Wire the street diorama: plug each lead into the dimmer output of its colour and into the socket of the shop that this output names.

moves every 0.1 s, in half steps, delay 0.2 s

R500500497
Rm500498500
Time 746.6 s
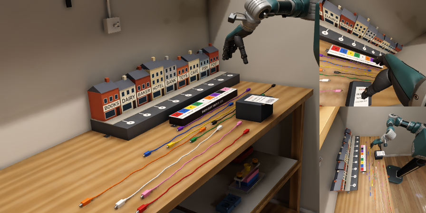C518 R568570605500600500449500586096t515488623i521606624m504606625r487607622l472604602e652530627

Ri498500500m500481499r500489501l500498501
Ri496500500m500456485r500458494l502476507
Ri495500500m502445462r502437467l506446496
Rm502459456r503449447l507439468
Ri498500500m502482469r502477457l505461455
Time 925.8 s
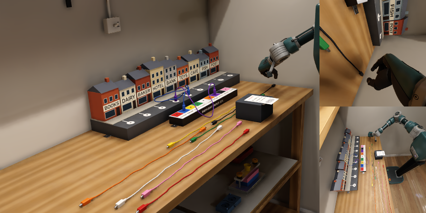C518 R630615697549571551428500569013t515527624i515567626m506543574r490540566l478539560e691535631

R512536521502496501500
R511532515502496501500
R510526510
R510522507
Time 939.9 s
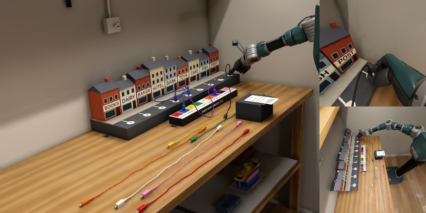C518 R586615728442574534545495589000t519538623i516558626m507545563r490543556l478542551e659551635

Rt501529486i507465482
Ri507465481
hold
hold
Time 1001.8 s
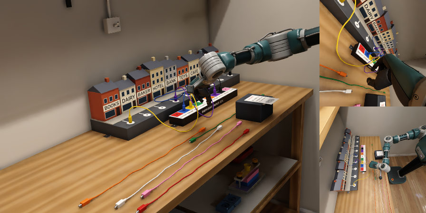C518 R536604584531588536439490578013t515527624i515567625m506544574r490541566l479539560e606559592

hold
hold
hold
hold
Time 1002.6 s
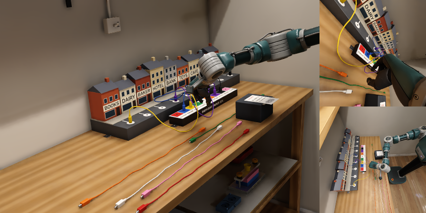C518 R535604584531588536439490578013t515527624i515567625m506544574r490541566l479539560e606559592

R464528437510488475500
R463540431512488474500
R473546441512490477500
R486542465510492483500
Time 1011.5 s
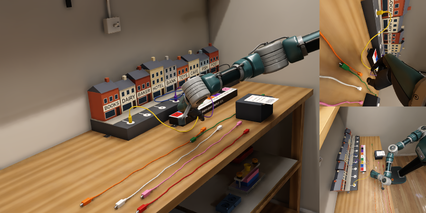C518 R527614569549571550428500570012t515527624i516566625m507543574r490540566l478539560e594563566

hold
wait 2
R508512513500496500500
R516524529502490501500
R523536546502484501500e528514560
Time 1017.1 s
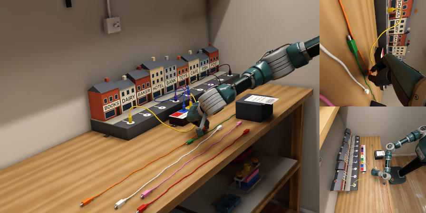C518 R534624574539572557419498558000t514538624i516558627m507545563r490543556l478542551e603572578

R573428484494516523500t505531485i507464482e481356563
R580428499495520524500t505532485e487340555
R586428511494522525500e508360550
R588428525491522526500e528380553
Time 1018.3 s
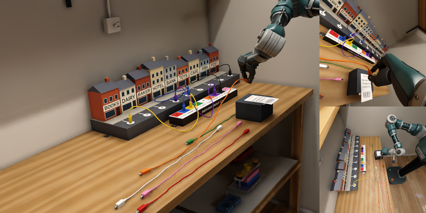C518 R578585588509593535456472585000t515538624i516558627m507545562r490543556l478542551e628521615

R545476594494518525500t503516495e639496534
R540482598494518525500e640506522
R536486600494518525500t502517494e635512511
R532490602495518524500
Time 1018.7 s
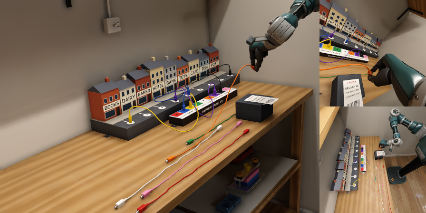C518 R589578608496595530473470591000t515536625i516557627m507545562r490543555l478542551e656519625

R527494606497518525500
R521502607496516526500t503518494
R517506606494516525500t503522492i504477491
R512510605494518525500t503525490i505474489r500500501e553516489
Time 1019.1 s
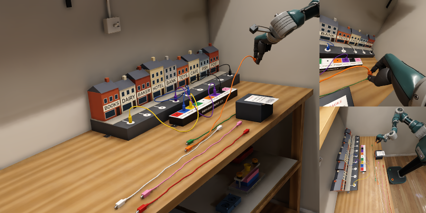C518 R595576630483594528490470595000t515536625i516557627m507545562r490544555l478542551e681523625

R505514605494518525500t504528488i506471487e533512492
R498520605494516525500t504530486i505468484e521512495
R494524604494516525500t505533484i507466483
R488530602494518525500t505534484
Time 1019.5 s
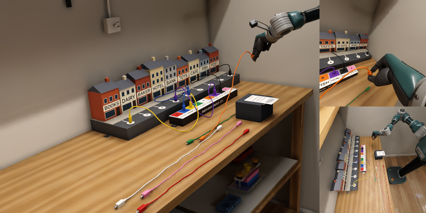C518 R598579653469591526507474596000t515536625i516557627m507545562r490543556l478542551e693527623

R480534599496518526500t505533484i507465482
R473542594497516525500
R467548590495516524500e445514512
R459552584494518525500
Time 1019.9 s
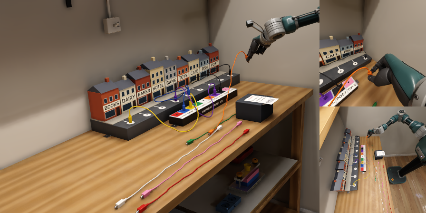C518 R596585675456586527523481596000t515537625i516557627m507545562r490543556l478542551e691530624

R452556579494518525500
R449560570495516524500
R445560562496514522500
R452550546496512519500
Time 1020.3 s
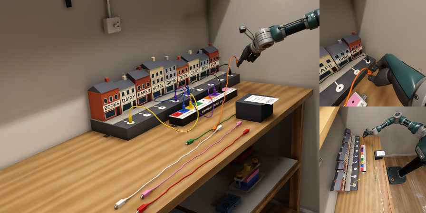C518 R588595694446578530536490593000t515537625i516557627m507545562r490543556l478542551e679534626

R460538531497510515500
R478520514e457518494
R490508500t506532485i507466483e478506496
R498500496t505524490i505474489r499500499e488500499
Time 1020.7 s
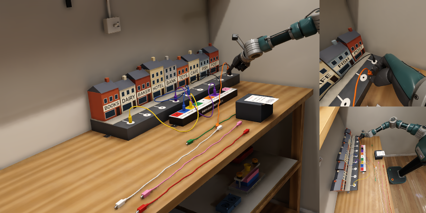C518 R579605706438572532545498589000t515537625i516557627m507545562r490543556l478542551e664543626

Rt504517494i503482493
hold
Rt503518494
hold
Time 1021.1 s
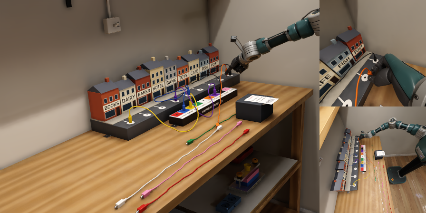C518 R578607706438571533545499589000t516536625i516557627m507545562r490543556l478542551e661543626

hold
hold
hold
R499496494
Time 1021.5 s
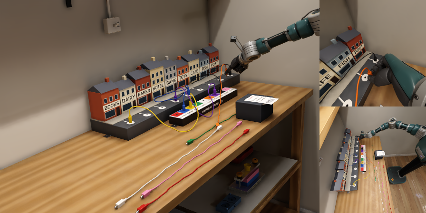C518 R578607706438571533545499589000t516536625i516557627m507545563r489543556l478542551e661543626

hold
hold
hold
R486504505502500501500
R472508512503500502500
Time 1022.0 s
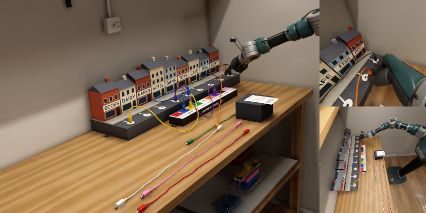C518 R577606706438571533545499589000t516536625i516557627m507545563r489543556l478542551e661543626

R466512513503500502500
R474512508
R488512503503502500500
R497512498
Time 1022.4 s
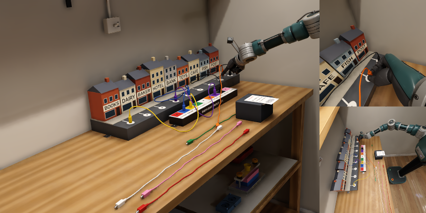C518 R573608708437570534545498589000t516536625i516557627m507545563r489543556l478542551e655546625

R500512497502500501500
R500508497t501518494
R501506496
hold
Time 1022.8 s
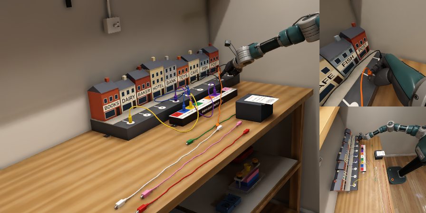C518 R571611709437569535546497589000t516536625i516557627m507545563r489543556l478542551e651548623

Rt502522492i504478492
Rt503525490i505475490
Rt503527488i505472488
Rt503530487i506469486
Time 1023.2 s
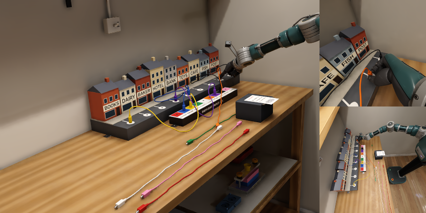C518 R571612709436569535546497589000t515536625i516557627m507545562r489543556l478542551e651549623

Rt504532485i507466484
Rt504533484i507465482
hold
R499508494
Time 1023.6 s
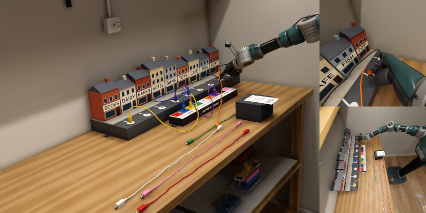C518 R571612709436569535546497589000t515537625i516558627m507545562r489543556l478542551e651549623

R499516494
R497522493
R497524493
hold
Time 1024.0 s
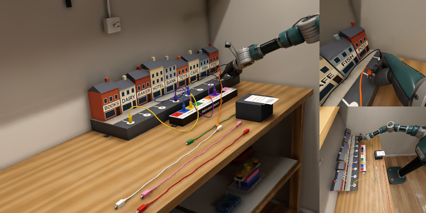C518 R571612709436569535546497589000t516537625i516557627m507545562r489543556l478542551e651549623

hold
hold
R496520492t502535482i508462480
R496522492498500499500i508462479
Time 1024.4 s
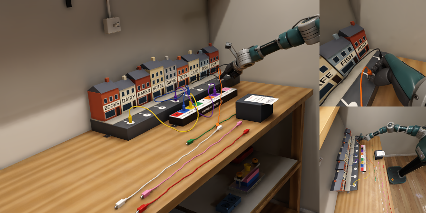C518 R571613709436568536546497589000t517537625i516557627m507545562r489543556l478542551e650551623

R497520490502500504500i508461479
R497520490505498504500
R495518494498498496500
R494516495489500487500
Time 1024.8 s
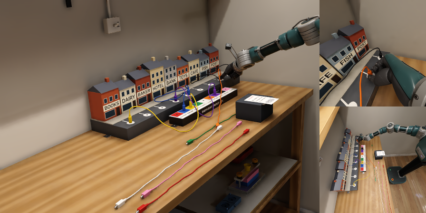C518 R571614709436567537547496588000t517538625i516557627m507545562r489543556l478542551e650551622

R494516495493500493500
R496518495499498502500
R497518493
hold
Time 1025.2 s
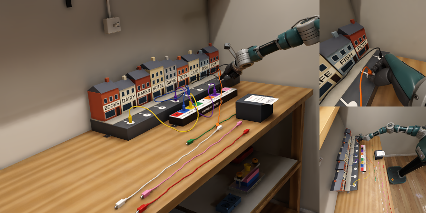C518 R571614709438570535547497588000t517538624i516558627m507545562r489543556l478542551e648551622

hold
R496518495
R498520496
R498522496
hold
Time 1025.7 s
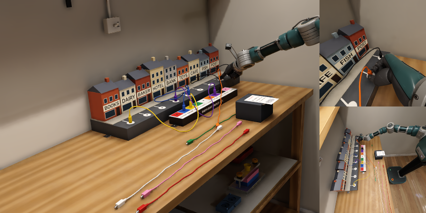C518 R571614709436568536546497589000t517538624i516558627m507545562r489543556l478542551e650551622

R498512496
R500504497
R500498497
R501492496
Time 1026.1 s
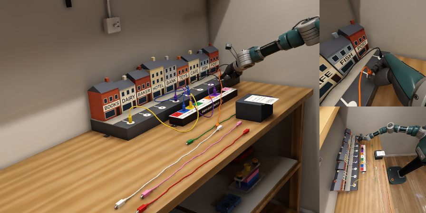C518 R571614709436568535546497589000t517538625i516558627m507545562r489543556l478542551e650552622

hold
R501494496t504534483i508461479
R501494496t503531485i507464482
Rt503524490i506471487
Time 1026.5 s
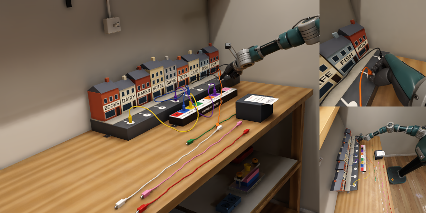C518 R571614709437569535546497589000t516538625i516558627m507545562r489543556l478542551e651551623

Rt502519493i504477491
Rt502522491i505473489
Rt503527488i506469486
R500498497t504531486i506466483
R500500497t503525490i505472488
Rt501509497i502490497
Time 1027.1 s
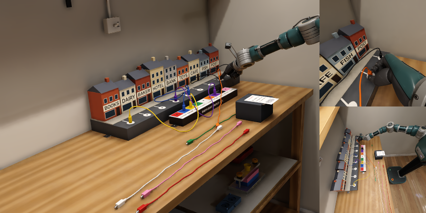C518 R571614709437569535546497589000t516537625i516558627m507545562r489543556l478542551e651550623

Rt500499500i500501500
Rt500499500i500502500
Rt500498500i500502500
R502500497t500498500i500502500
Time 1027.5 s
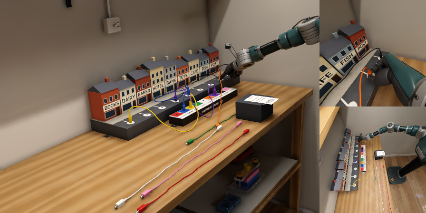C518 R571614709436569535546497589001t516536625i516559627m507545562r489543556l478542551e651551623

R502500497t500495499i499506499m500500502r500499501l500499501
Rt500491499i499508498m500501504r500499502l500500503
Rm500499505r500498506l500499504
Rt500496500m500498507r500499504l501498506
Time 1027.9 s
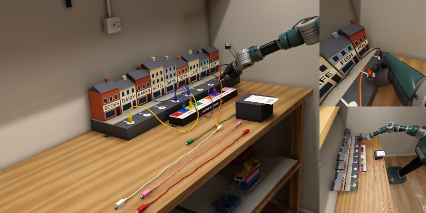C518 R571614710436569535546497589006t515533625i516562627m507545563r489543556l478542551e651551623

Ri500501500m499499504r500499506
Ri500499500m499501503r500499505l501499502
R504494495m500500502l500500502
R515478486m500500502
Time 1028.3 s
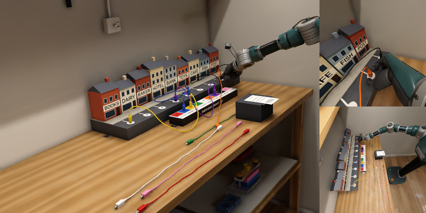C518 R571614710436569535546497589015t515526624i515569625m507544570r490541562l478540557e651551623

R526460482500496500500t500501500i500498500m500499503r500500501l501499502
R524450480501484498500t500508498i501492498l501500500
R512452479502472497500t500501500i500499500l501500501
R502456477502466494500t500510498i501490498m500500499r500500499l500500499
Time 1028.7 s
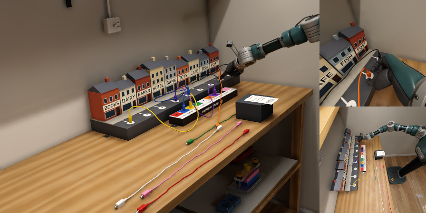C518 R573610708436569534545497589015t515526624i515568625m506544572r490540565l478539559e656548624

R497460473503464492500t499497501i499503501m500500501r500500501l500500501
R493460465502462494500t500497501
R493464458502462494500t500494501r500500501
R492468450502462494500e529468501
